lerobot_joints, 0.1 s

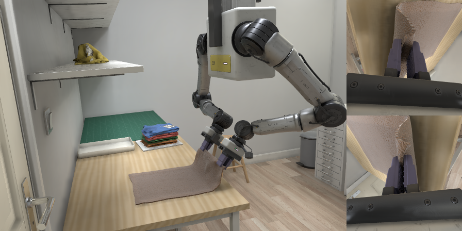R joints -5 37 -87 123 -41 -85 1, 134 -114 98, 61 0 -79, -79 1 -61, 5. L joints -46 14 -36 123 -47 -51 -38, 138 104 99, 62 0 -79, 79 -1 62, 13. Torso joints 528. Base. Camera 608 1152 576, -24 -95 -22, -96 26 -6
{"right_j1.pos": -4.6, "right_j2.pos": 37.1, "right_j3.pos": -86.9, "right_j4.pos": 123.0, "right_j5.pos": -40.7, "right_j6.pos": -85.5, "right_j7.pos": 1.2, "right_grip.pos": 5, "left_j1.pos": -45.8, "left_j2.pos": 14.2, "left_j3.pos": -36.4, "left_j4.pos": 122.6, "left_j5.pos": -47.1, "left_j6.pos": -50.8, "left_j7.pos": -37.8, "left_grip.pos": 14, "t1.pos": 528.0, "forward.pos": 0.0, "left.pos": 0.0, "turn_left.pos": 0.0}

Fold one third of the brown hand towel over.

{"right_j1.pos": -1.9, "right_j2.pos": 37.2, "right_j3.pos": -83.4, "right_j4.pos": 126.9, "right_j5.pos": -29.1, "right_j6.pos": -87.5, "right_j7.pos": -4.1, "right_grip.pos": 0, "left_j1.pos": -41.4, "left_j2.pos": 14.0, "left_j3.pos": -36.5, "left_j4.pos": 126.5, "left_j5.pos": -35.3, "left_j6.pos": -61.1, "left_j7.pos": -46.5, "left_grip.pos": 7, "t1.pos": 527.9, "forward.pos": 0.0, "left.pos": 0.0, "turn_left.pos": 0.0}
